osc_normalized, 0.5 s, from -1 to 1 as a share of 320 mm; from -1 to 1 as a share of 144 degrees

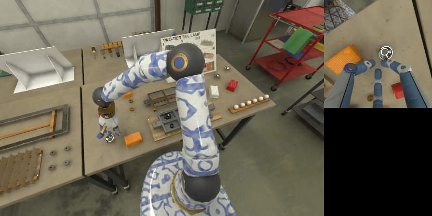R 396 284 921, -2 13 -99, 81 58 6, 16, tips 0 -16 147, 14 8 147, -14 8 146. Base. Camera 12 132 1547, 59 -16 -79, -26 -97 0

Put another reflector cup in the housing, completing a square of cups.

[0.000, 0.026, -0.049, 0.002, 0.001, 0.000, 0.77, 0.000, 0.000, 0.000, 0.000, 0.000, 0.000, 0.000, 0.000, 0.000, 0.000, 0.000, 0.000]
